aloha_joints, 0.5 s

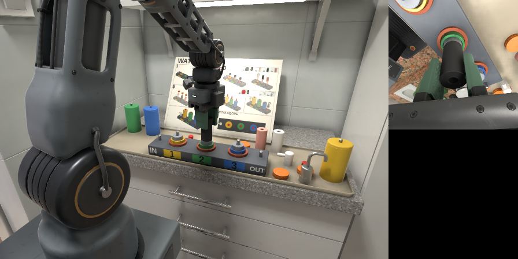R joints 11 10 115 0 56 -76, 439 -78 122, 0 -1 -100, 91 -42 0, 30. Torso joints 404. Camera -133 -261 364, 85 33 -40, 36 -93 -2
[0.199, 0.169, 2.002, -0.008, 0.969, -1.329, 0.32, 0.404]

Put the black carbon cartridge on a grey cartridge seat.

[0.199, 0.171, 2.003, -0.008, 0.966, -1.329, 0.43, 0.404]
